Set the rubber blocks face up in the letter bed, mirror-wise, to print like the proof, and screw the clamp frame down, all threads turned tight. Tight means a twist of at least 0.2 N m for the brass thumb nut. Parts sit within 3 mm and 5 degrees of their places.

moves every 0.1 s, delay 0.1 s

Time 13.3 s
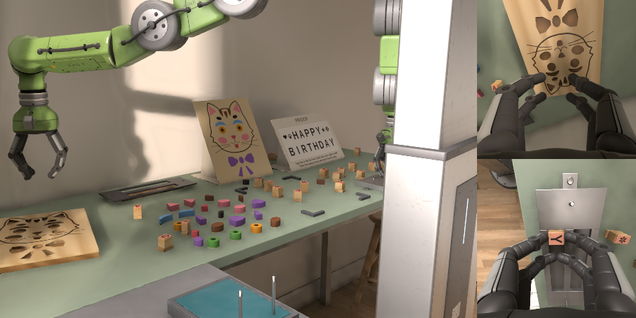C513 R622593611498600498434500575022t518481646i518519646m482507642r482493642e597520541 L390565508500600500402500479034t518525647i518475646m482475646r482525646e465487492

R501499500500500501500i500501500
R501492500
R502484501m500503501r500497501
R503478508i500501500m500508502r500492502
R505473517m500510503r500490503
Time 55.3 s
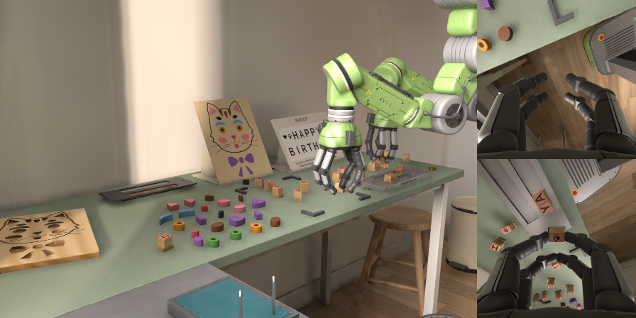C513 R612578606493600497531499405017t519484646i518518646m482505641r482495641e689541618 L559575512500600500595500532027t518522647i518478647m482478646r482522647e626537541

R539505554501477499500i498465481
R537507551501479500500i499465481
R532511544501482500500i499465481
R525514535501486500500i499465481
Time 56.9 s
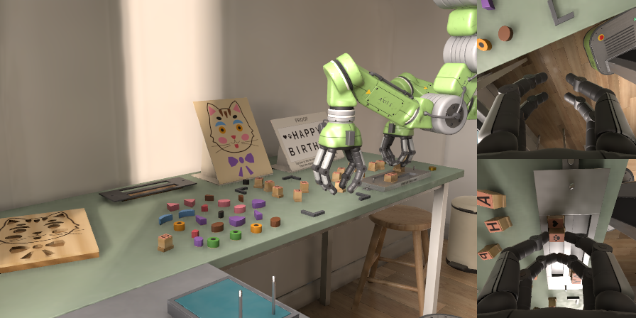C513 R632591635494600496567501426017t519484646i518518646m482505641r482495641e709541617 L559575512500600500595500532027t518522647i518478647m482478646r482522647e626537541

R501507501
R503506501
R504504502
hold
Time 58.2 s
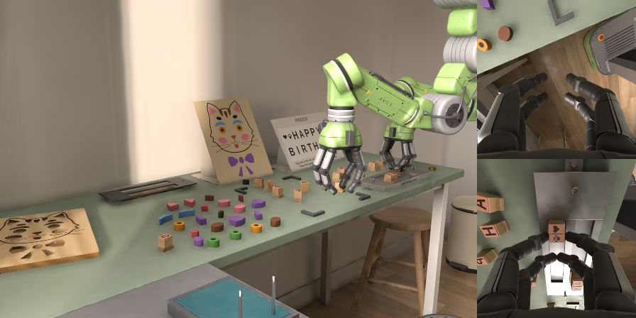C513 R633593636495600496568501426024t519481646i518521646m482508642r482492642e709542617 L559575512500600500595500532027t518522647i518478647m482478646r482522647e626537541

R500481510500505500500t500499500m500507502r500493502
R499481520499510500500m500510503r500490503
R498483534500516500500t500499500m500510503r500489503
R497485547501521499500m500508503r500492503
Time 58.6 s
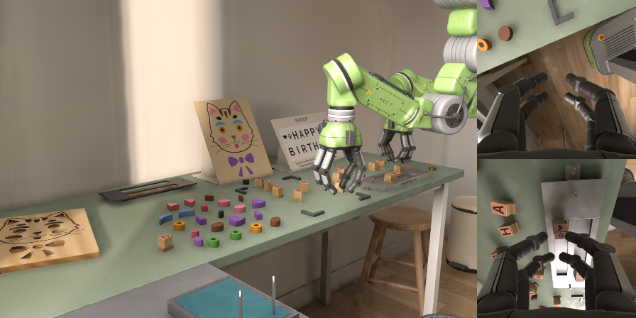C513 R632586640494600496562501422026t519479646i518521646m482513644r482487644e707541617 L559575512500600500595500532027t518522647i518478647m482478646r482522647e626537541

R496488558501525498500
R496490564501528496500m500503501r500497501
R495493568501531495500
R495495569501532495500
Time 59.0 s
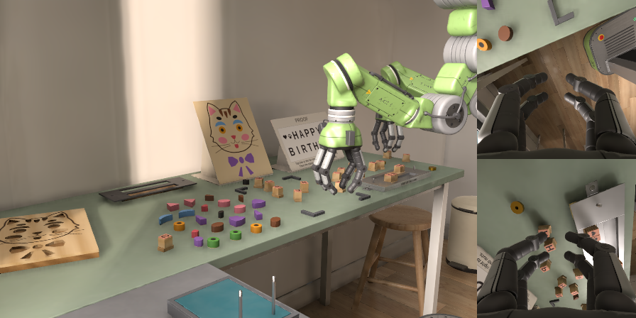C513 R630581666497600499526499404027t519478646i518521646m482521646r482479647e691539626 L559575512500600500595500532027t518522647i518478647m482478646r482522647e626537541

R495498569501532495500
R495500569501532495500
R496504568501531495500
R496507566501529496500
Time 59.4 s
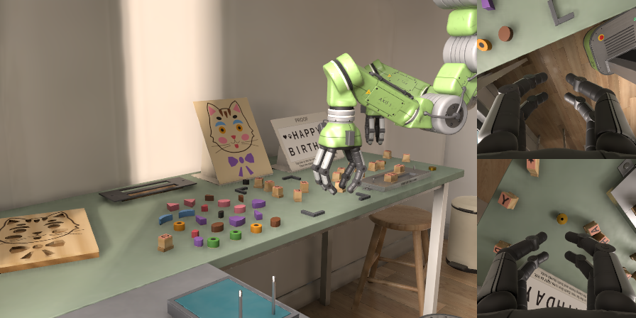C513 R628580691503600498486499401027t519478646i518521646m482522646r482478647e680536640 L559575512500600500595500532027t518522647i518478647m482478646r482522647e626537541

R496512559501525498500
R497515550501520500500
R498516534501514501500
R499514520501509501500
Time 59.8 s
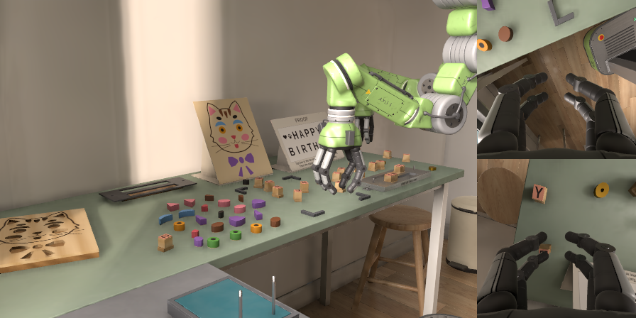C513 R626586718506600495449499414027t519478646i518521646m482522646r482478647e669526661 L559575512500600500595500532027t518522647i518478647m482478646r482522647e626537541

R499509509
hold
R500500499
R501500499501500500500
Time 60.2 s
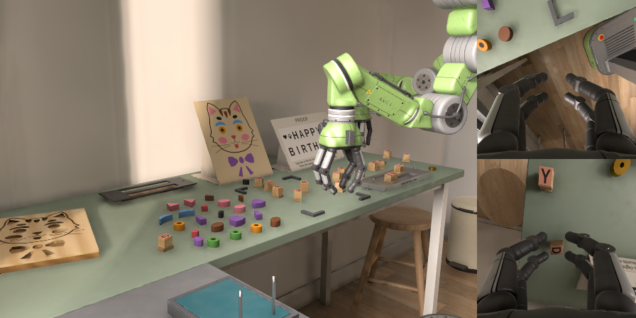C513 R625589722506600495444499417027t519478646i518521646m482522646r482478647e668525663 L559575512500600500595500532027t518522647i518478647m482478646r482522647e626537541

R500501500t499497500i500504500m500503500r500497500
R500507500
R500513501m500503500
R501514500
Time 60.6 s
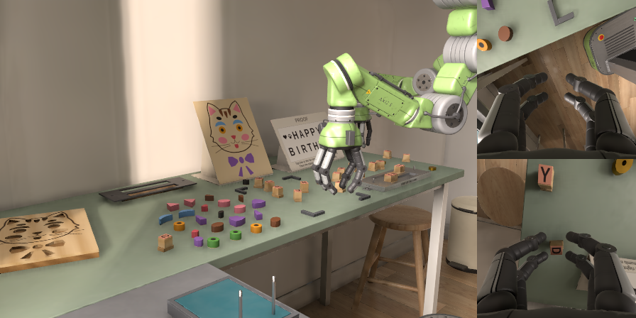C513 R625591722506600496445500417032t518476646i518524646m482523646r482476647e668525663 L559575512500600500595500532027t518522647i518478647m482478646r482522647e626537541

R501510500
R501505499
hold
hold
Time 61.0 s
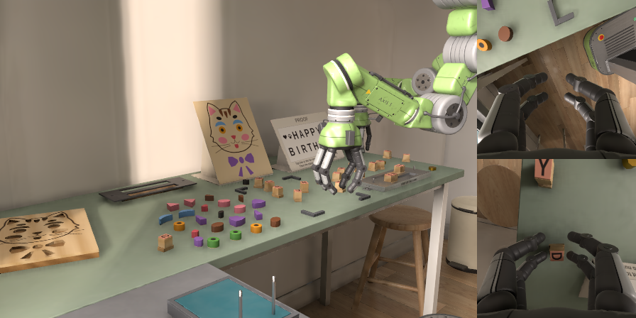C513 R625595722506600496444500417034t518475646i518525646m482525646r482475647e668525663 L559575512500600500595500532027t518522647i518478647m482478646r482522647e626537541

hold
R500499500t500501500i500498500m500498500r500503500
Rt500504500i500496500m500495500r500505500
hold
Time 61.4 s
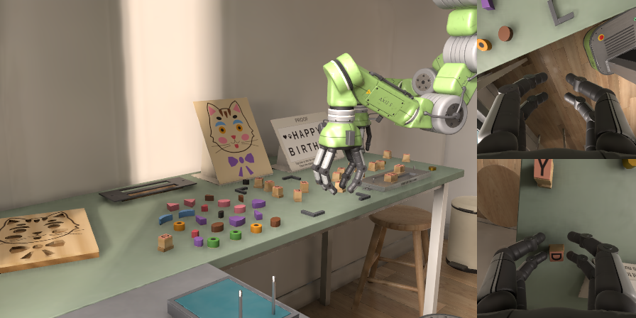C513 R625595722506600496444500417033t518476646i518525646m482524646r482476647e668525663 L559575512500600500595500532027t518522647i518478647m482478646r482522647e626537541

Ri500496500m500495500r500505500
Rt500504500i500496500r500503500
R501497499500499500500t500501500i500498500m500497499r500503499
R501488497500497500500t500509497i500487496m500486495r500514495
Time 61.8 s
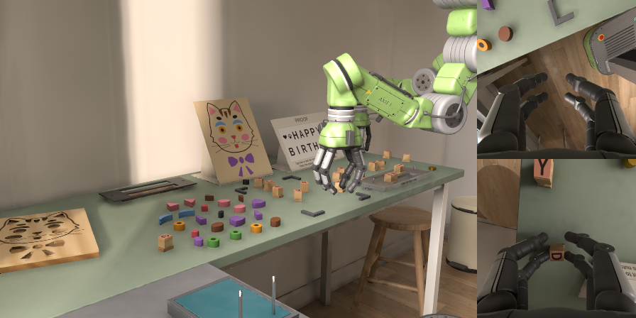C513 R625595722506600496445500417023t518481646i518520646m482519647r482481647e668525663 L559575512500600500595500532027t518522647i518478647m482478646r482522647e626537541

R501476493500495500500t500516493i500476489m500475488r500526488
R502468483500491500500t500518492i500474487m500471486r500529486
R502465471500487500500t500509496i500485493m500475489r500525488
R503469456500483500500t500490505i500514507m500501501r500499501
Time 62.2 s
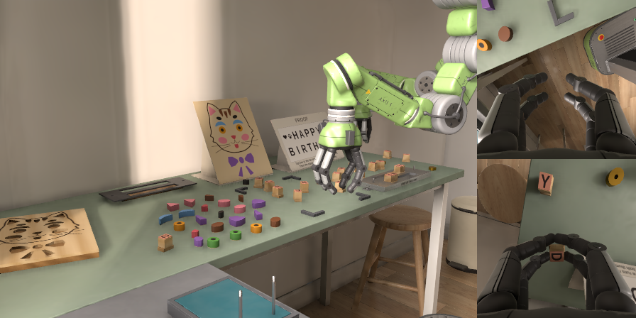C513 R626585717506600497453500412000t518492641i518503639m482517645r482483646e669527660 L559575512500600500595500532027t518522647i518478647m482478646r482522647e626537541

R503475445499480499500t500489505i500515507m500501502r500498501
R504483436499478499500
R504488432499476499500t500496502
R505494430499475499500
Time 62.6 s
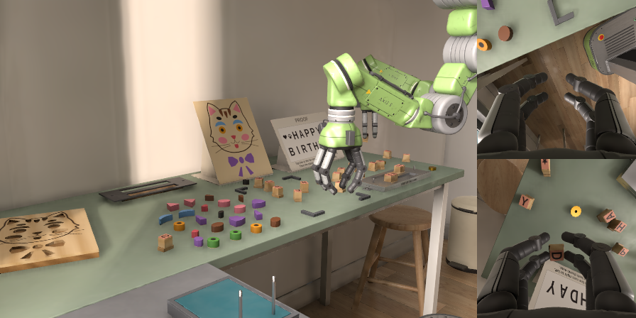C513 R627576694506600500481501402019t518482646i518517646m482519647r482481647e675533645 L559575512500600500595500532027t518522647i518478647m482478646r482522647e626537541

R505497430498474499500r500501500
R505501430498473499500
R505504430499473499500
R505507430499474499500m500498499r500502500
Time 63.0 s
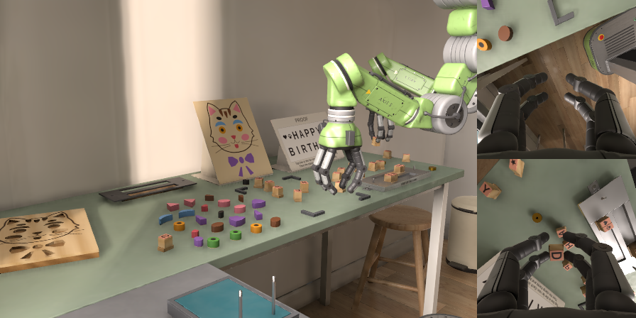C513 R629574665506600503518501402021t518481647i518518646m482519647r482481647e687535628 L559575512500600500595500532027t518522647i518478647m482478646r482522647e626537541

R506509430498476500500
R506511432498478500500
R506514435499479500500m500498499r500503499
R506516444499482499500
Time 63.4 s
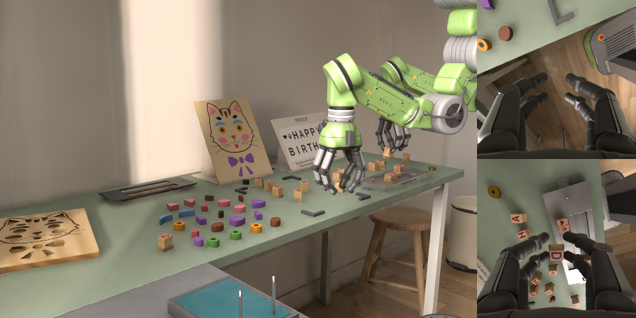C513 R631579634505600505553502415021t518482647i518518646m482519647r482481647e701538619 L559575512500600500595500532027t518522647i518478647m482478646r482522647e626537541

R505517455499485500500
R503516471498490500500r500503499
R502513484498495500500
R499513493499498500500m500497499r500503499
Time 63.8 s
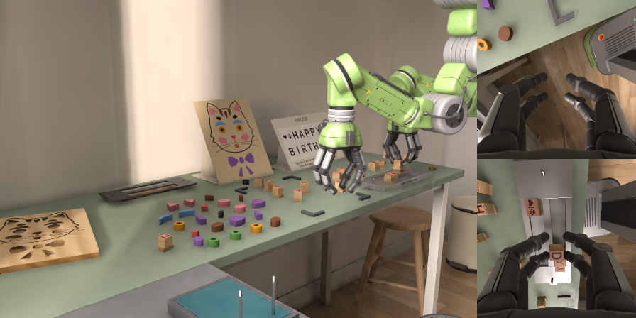C513 R632585620505600505565501424021t518482647i518518646m482519647r482481647e704540620 L559575512500600500595500532027t518522647i518478647m482478646r482522647e626537541

R497514495
R498511497
R499506498r500503499
hold
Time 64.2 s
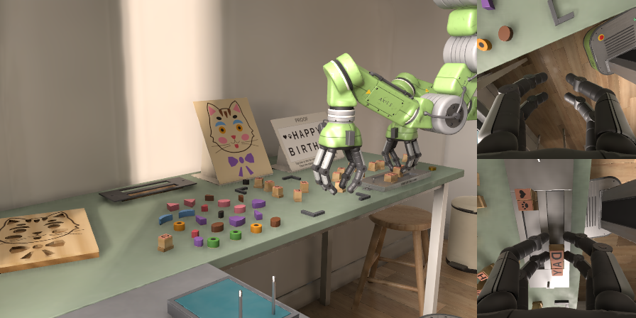C513 R631590619505600505566500425021t518482647i518518646m482519647r482481647e704541620 L559575512500600500595500532027t518522647i518478647m482478646r482522647e626537541

R501501500r500504499
hold
hold
R499500499502500497500m500496499
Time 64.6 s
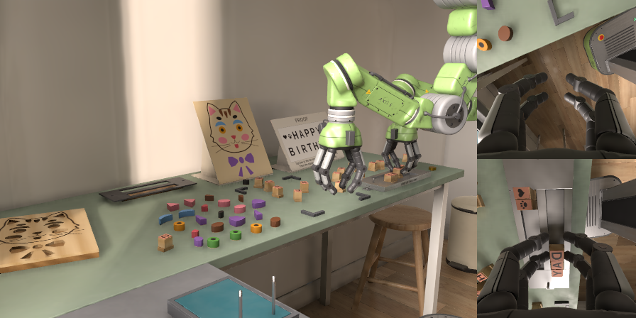C513 R631590619505600505566500425021t518482647i518518646m482519647r482482647e704542620 L559575512500600500595500532027t518522647i518478647m482478646r482522647e626537541

R497501497504500495500
R497503497503500496500
R499506499
R499506499
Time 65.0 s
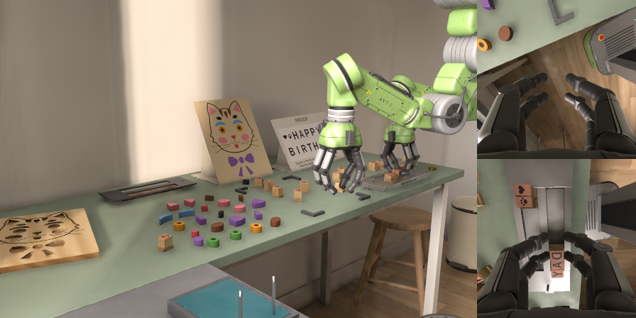C513 R630591618510599509566500425021t518482647i518518646m482519647r482482647e700541619 L559575512500600500595500532027t518522647i518478647m482478646r482522647e626537541

R499504498
R500501498
hold
hold
Rm500495499
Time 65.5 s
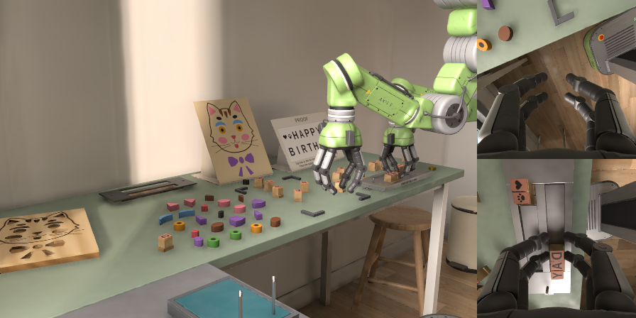C513 R629593617510599509566500425021t518482647i518518646m482519647r482482647e699542619 L559575512500600500595500532027t518522647i518478647m482478646r482522647e626537541

Rt500496500i500504501m500500499r500500499
R501500500r500499499
Ri500503500m500501498r500499498
Rm500501499r500499499
Rm500502500r500498500
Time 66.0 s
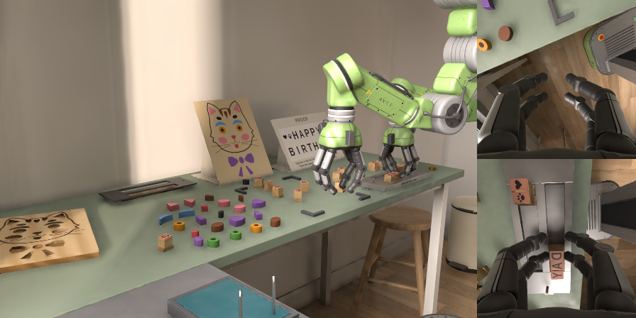C513 R629593617510599509566500425028t518478647i518521647m482520645r482480645e699542619 L559575512500600500595500532027t518522647i518478647m482478646r482522647e626537541

Ri500501500m500502501
Rm500502501r500498501
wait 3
R501498500
R501492500
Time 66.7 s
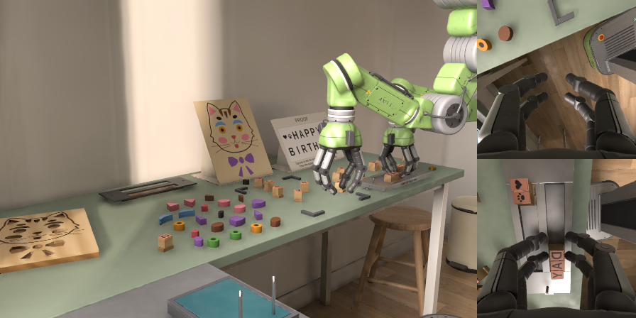C513 R629593617510599509566500425028t518478647i518522647m482522646r482478646e699542619 L559575512500600500595500532027t518522647i518478647m482478646r482522647e626537541

R500485502
R498483509
R496484519500499501500
R492486532498498503500
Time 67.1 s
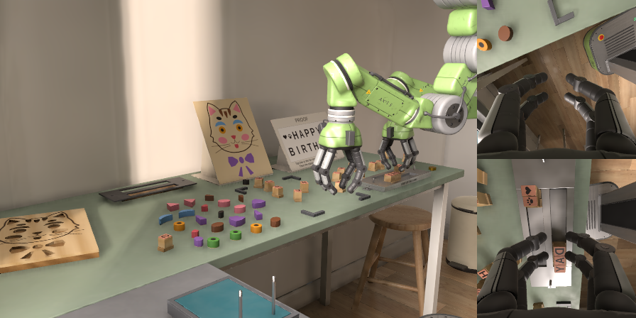C513 R628586621509599509566500425028t518478647i518522647m482522646r482478646e698540619 L559575512500600500595500532027t518522647i518478647m482478646r482522647e626537541

R489489543496497505500
R486493552494496507500
R485498555493496509500
R486505552493497508500
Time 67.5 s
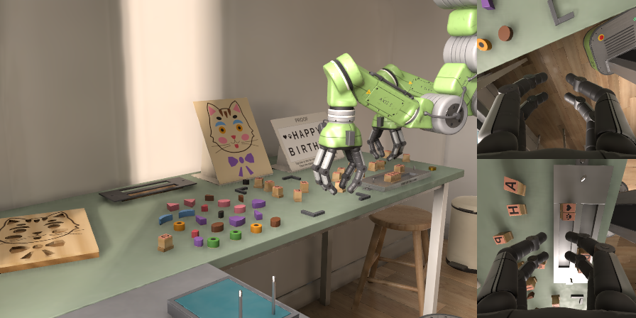C513 R622583641500600500570500429028t518478647i518522647m482522646r482478646e694540621 L559575512500600500595500532027t518522647i518478647m482478646r482522647e626537541

R488510546495497506500
R492514534
R495514520
R498509508
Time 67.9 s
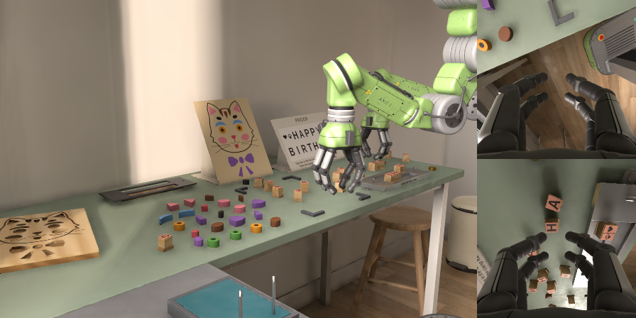C513 R618589656496600494572499431028t518478647i518522647m482522646r482478646e688540625 L559575512500600500595500532027t518522647i518478647m482478646r482522647e626537541

R500503502
hold
hold
hold
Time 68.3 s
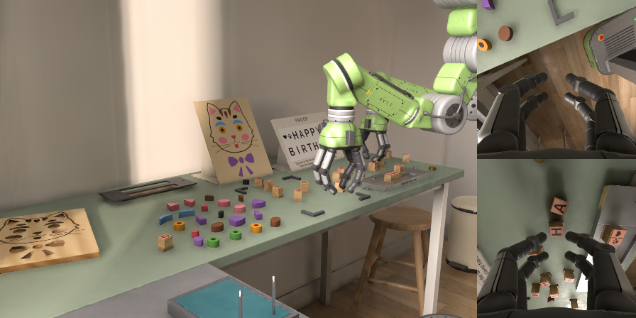C513 R617590656495600495572500430028t518478647i518522647m482522646r482478646e688540625 L559575512500600500595500532027t518522647i518478647m482478646r482522647e626537541

hold
R501506500500499500500t500497499i500503500m500503500r500497500
R502512500
R502513499t500498500
R502510500
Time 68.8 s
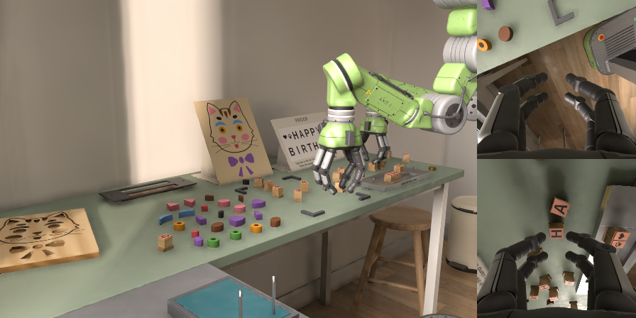C513 R617593656496600495573500431033t518475646i518524647m482524646r482476646e689541625 L559575512500600500595500532027t518522647i518478647m482478646r482522647e626537541

hold
R501501500
hold
hold
Rt500503500i500497500m500498500r500502500 L496503510500508500500
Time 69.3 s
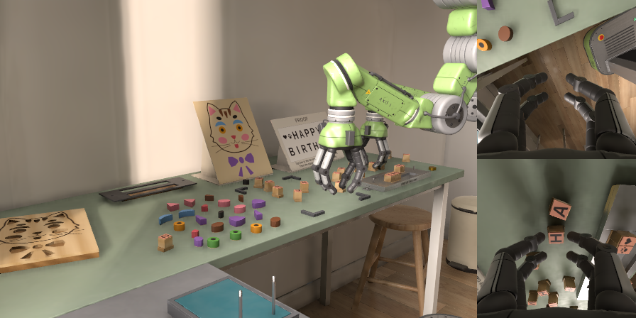C513 R618595656495600495572500431034t518475647i518525647m482524646r482475646e689541625 L559575512500600500595500532027t518522647i518478647m482478646r482522647e626537541

Rt500509500i500491500m500492500r500508500 L490507521500516500500
Rt500511500i500488500m500489500r500512500 L484510533500526500500
Rt500507498i500490497m500491498r500510498 L483512543500534500500
Rt500515493i500478490m500479491r500521491 L485512552500541501500
